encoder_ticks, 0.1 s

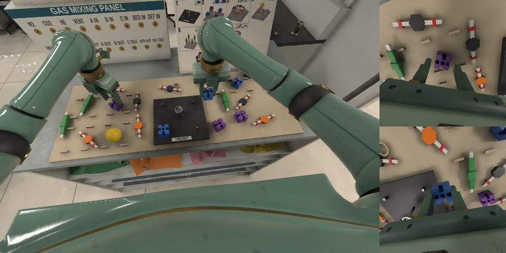R joints 61 21 -55 92 111 -141 111, 487 -115 960, 0 -1 -100, -1 -100 1, 36. L joints 53 32 -43 88 104 -136 57, 514 248 938, -1 0 -100, -49 -87 0, 52. Torso joints 370. Base. Camera 120 -7 1388, 47 -5 -88, -11 -99 0
2737,2283,1418,3097,3308,445,3311,36,2656,2414,1562,3048,3236,498,2695,52,370,0,0,2048

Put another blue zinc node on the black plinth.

2736,2194,1414,3036,3253,454,3312,25,2655,2413,1560,3052,3231,499,2700,52,371,0,0,2048
